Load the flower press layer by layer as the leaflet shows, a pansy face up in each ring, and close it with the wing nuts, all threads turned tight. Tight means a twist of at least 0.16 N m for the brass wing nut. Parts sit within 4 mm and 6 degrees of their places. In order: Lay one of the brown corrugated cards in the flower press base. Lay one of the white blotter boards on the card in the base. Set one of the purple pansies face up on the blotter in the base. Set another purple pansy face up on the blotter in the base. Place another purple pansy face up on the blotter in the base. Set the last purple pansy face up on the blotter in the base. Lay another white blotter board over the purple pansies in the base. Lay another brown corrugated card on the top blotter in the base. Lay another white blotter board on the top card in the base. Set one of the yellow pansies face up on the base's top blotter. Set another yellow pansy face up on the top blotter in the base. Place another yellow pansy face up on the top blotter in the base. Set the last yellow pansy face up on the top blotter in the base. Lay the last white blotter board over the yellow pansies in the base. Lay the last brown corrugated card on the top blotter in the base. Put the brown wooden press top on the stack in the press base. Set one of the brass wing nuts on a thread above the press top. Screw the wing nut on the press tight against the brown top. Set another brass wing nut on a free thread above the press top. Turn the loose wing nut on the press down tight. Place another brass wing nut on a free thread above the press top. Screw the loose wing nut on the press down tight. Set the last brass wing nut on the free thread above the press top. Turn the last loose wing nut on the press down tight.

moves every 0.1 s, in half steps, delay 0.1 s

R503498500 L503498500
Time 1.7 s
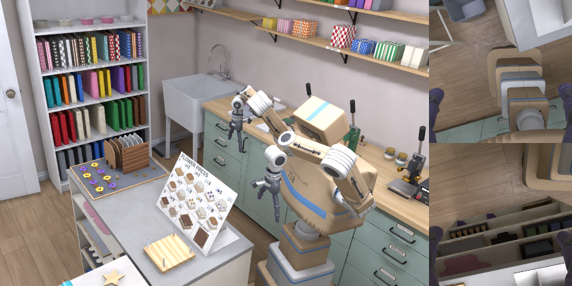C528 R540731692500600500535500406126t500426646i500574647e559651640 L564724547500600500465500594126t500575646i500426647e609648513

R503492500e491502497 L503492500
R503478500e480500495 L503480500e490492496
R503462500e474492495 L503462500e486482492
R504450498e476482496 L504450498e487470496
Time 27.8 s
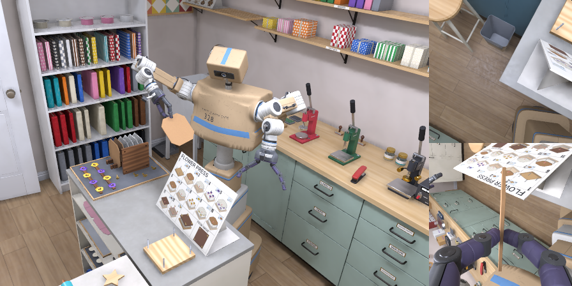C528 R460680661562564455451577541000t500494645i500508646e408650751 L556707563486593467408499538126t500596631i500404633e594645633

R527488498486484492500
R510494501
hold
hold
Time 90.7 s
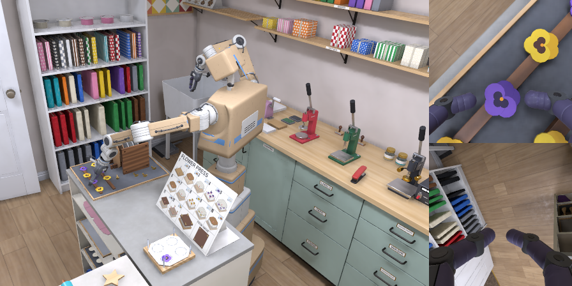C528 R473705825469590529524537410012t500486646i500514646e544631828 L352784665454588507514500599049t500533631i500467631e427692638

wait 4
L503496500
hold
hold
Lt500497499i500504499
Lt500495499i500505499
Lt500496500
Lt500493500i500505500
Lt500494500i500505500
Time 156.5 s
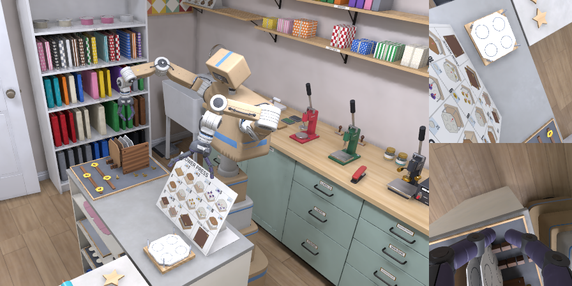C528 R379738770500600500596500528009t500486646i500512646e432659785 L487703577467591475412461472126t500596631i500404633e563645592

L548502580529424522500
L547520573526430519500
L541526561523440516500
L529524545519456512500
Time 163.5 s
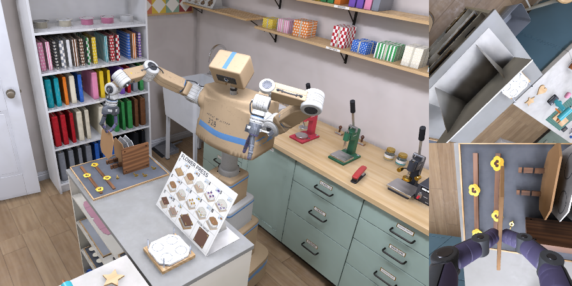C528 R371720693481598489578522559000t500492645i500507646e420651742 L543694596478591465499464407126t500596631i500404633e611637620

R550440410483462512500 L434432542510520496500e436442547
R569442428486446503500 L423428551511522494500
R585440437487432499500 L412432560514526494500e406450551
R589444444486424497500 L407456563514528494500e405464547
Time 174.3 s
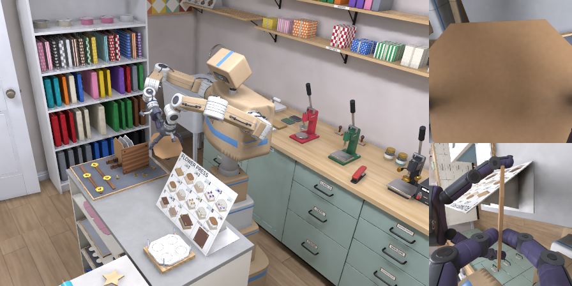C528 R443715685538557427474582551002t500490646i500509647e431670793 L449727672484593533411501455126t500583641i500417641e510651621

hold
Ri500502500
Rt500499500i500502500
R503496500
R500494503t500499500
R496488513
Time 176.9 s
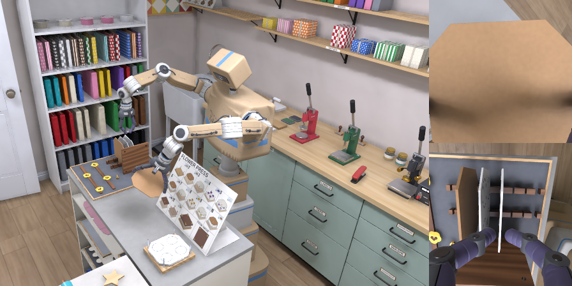C528 R389738727500600500580500560010t500487646i500513647e435659759 L438740600453588508416453527126t500583641i500417641e526663596

L524534417477518495500e496532490
L529534417479518493500e497530492
L534532419477518492500e496530493
L535528423477520492500e498528493
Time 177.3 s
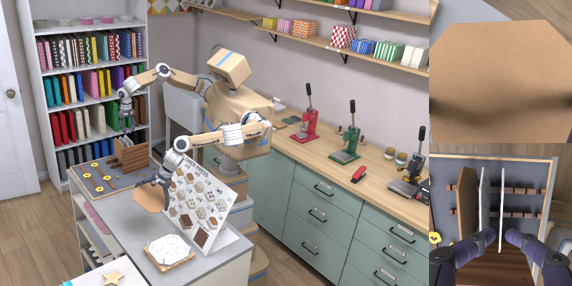C528 R389738727500600500580500560010t500487646i500513647e435660759 L443747584457590501419461543126t500583641i500417641e527668594

L539528421477520492500e496532493
L542528421479520491500e497530494
L545526424477520489500e496530496
L548524427479520488500
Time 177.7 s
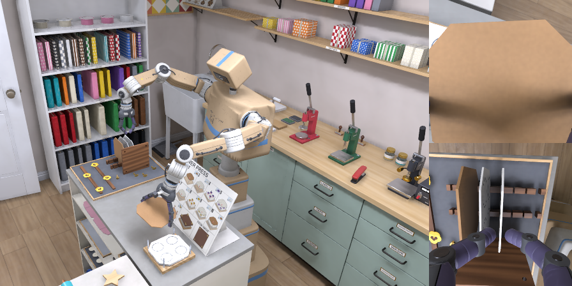C528 R389738727500600500580500560010t500487646i500513647e435660759 L451754566463593493424474560126t500583641i500417641e528673591

L554522427477522486500
L551520430479522488500e496520499
L548522435481520488500e492526500
L540524450486516489500
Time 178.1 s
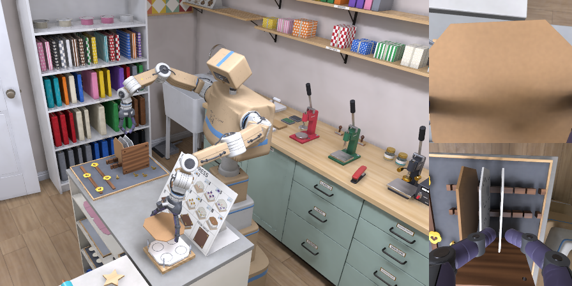C528 R389738727500600500580500560010t500487646i500513647e435660759 L461759550469594484434491574126t500583641i500417641e529677590

L529524467489510492500
L517520483493506496500
L510514496496502499500
L503506503
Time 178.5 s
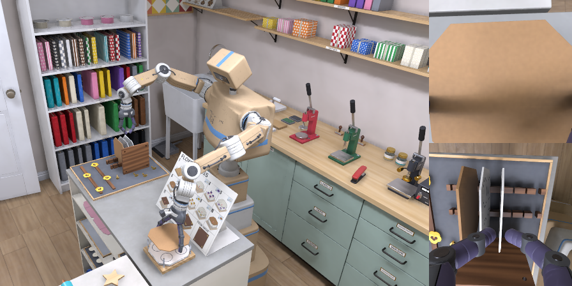C528 R389738726500600500580500560010t500487646i500513647e435660759 L466765542473594480439499579126t500583641i500417641e528681590

hold
hold
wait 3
R504500507 L503496508
R504500510 L503494508
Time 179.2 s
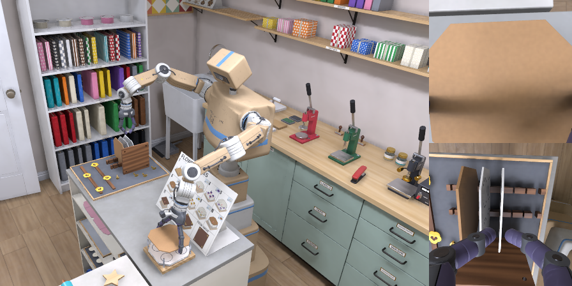C528 R389738727500600500580500560010t500487646i500513647e435660759 L466766543473594480439499579126t500583641i500417641e528682589

hold
hold
hold
R504504501 L503500506500502497500
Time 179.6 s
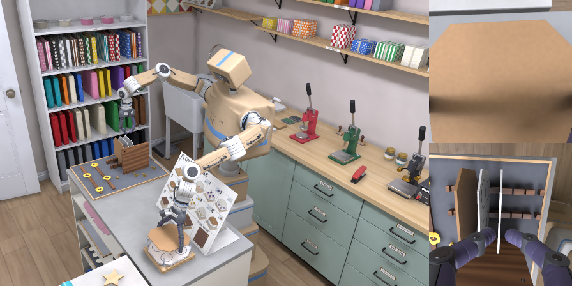C528 R389738727500600500580500560010t500487646i500513647e435660760 L466765543473594480439499579126t500583641i500417641e529681589

R504510504 L503504506501502496500
R504522504 L502510504503502491500
R504530504 L502516504503500491500
R503536503 L502526507503502491500
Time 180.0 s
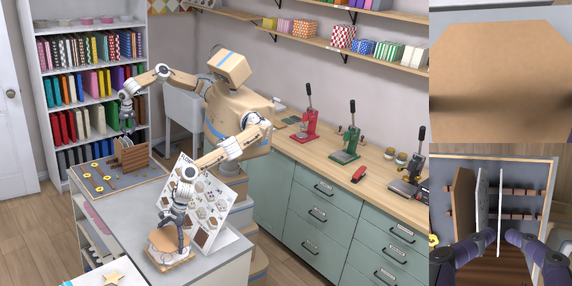C528 R389742727500600500580500560010t500487646i500513647e434661760 L466768543477596482440501580126t500583641i500417641e525683591

R503532503 L503532506501502493500
R504524504 L503534506
R504514504 L504534504
R504506504 L506530506
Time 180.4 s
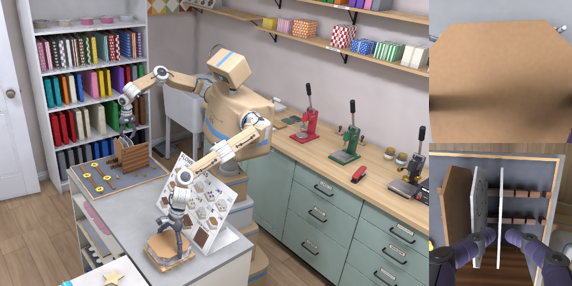C528 R389748727500600500580500560010t500487646i500513647e433665761 L466776543481597483441502580126t500583641i500417641e518693597

L506522506500500500500t500494503i500506503
L506512506
L504504504
hold
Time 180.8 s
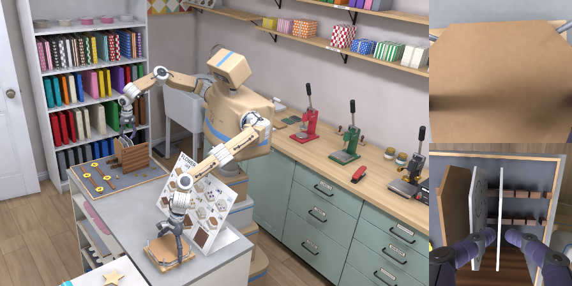C528 R389749727500600500580500560010t500487646i500513647e432665761 L466780543481597483441502580126t500583641i500416641e517697598

hold
hold
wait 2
L507496507
hold
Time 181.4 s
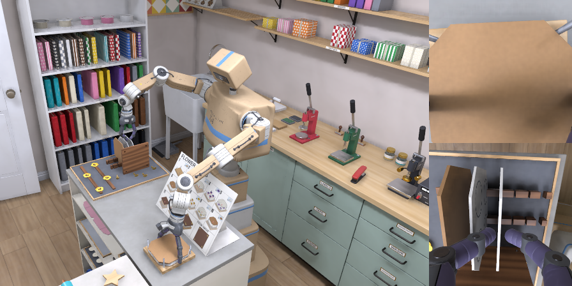C528 R389749727500600500580500560010t500487646i500513647e432665761 L466780543481597483441502581126t500583641i500416641e517697598

hold
Rt500506500i500495500 Lt500496502i500506503
Lt500499501i500502501
Rt500506500i500495500 Lt500501499i500499499
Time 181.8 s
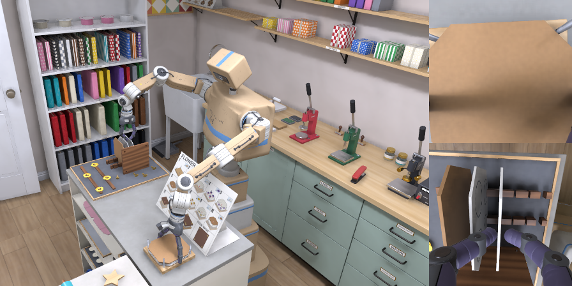C528 R389749727500600500580500560005t500489647i500511647e432665761 L466780543481597483441502580126t500583641i500416641e517697598

Rt500505500i500495500 Lt500503498i500497498
Rt500504498i500495498 Lt500505496i500495496
Rt500509495i500486493 Lt500513490i500488491
Rt500514491i500478487 Lt500510492i500490493
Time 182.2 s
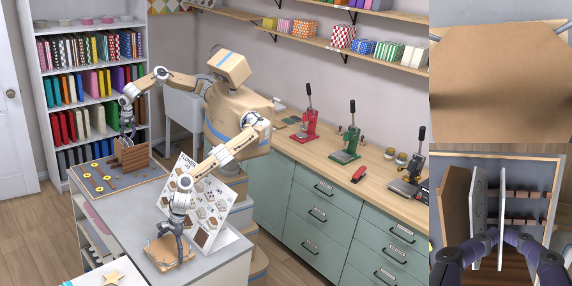C528 R389749727500600500580500560000t500493646i500508647e432665761 L466781543481597483441502580126t500590636i500411637e517697598

Rt500516491i500477487 Li500493496
Li500498499
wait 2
R503492503
R503482503
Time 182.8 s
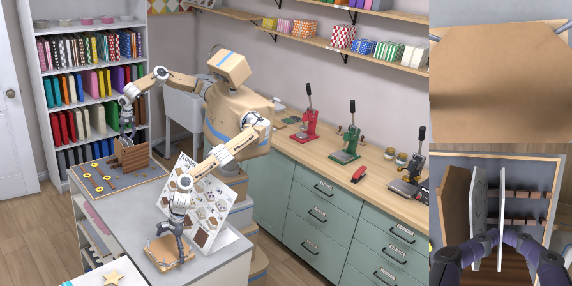C528 R389749727500600500580500560000t500494645i500507646e433665761 L466781543481597483441502580126t500596631i500404633e517697598

R504464501 L506492506
R504450501 L506488506
R504438504 L507472507
R504428504 L506454508
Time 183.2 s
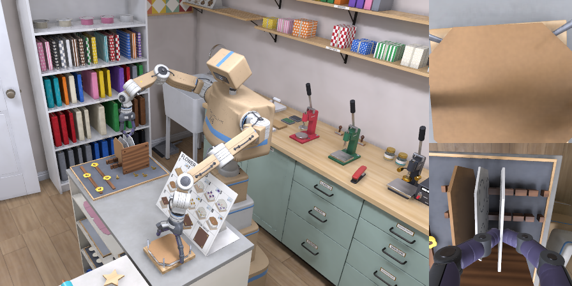C528 R389742727500600500580500560000t500494645i500507646e434662760 L466780543481597483441502581126t500596631i500404633e517696598

R507418501499498499500 L505430518501496501500
R508412500496494499500 L503414531504492501500
R520404494487480496500 L501400554508486500500
R534400485479466493500e527462490 L499396571511480500500
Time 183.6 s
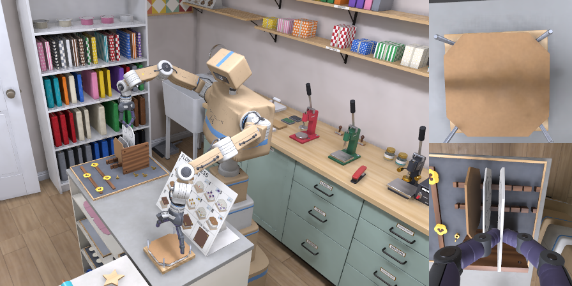C528 R389725727500600498579501561000t500494645i500507646e439654756 L466767546480597483439501579126t500596631i500404633e522683594

R546394478467448491500e526452516 L495388589513474501500
R555400469456436491500e521454539 L495390595516470501500
R560410469448432494500 L492390598517470500500
R561424465443432498500 L492394598517472500500
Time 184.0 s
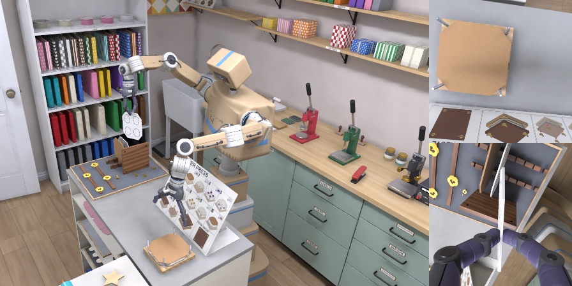C528 R398704720509597478554514583000t500494645i500507646e445643761 L464744562481597488426494567126t500596631i500404633e527667593

R561446462441432504500 L489400603517470500500e488434541
R564466459437434508500 L490406612518466498500e487424554
R570486456435440513500 L490420618520464497500e484434557
R577498449434444517500 L489428628520460497500e483446556
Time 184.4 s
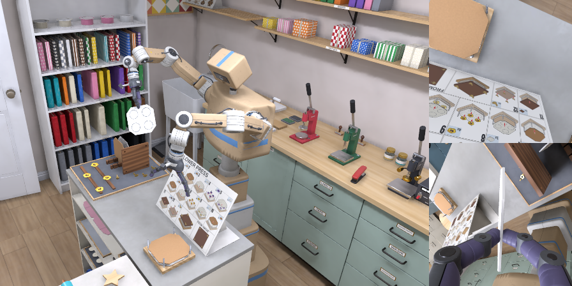C528 R411691711525582449510551586000t500494645i500507646e443643781 L462724582482598495413487548126t500596631i500404633e528653600

R584516442442456517500 L487438632521458495500e480454556
R585536440455470512500 L487444629521460495500e480458558
R585564437470482508500 L487446632521460495500e480462561
R581584442483492503500 L489452633521458495500e480472558
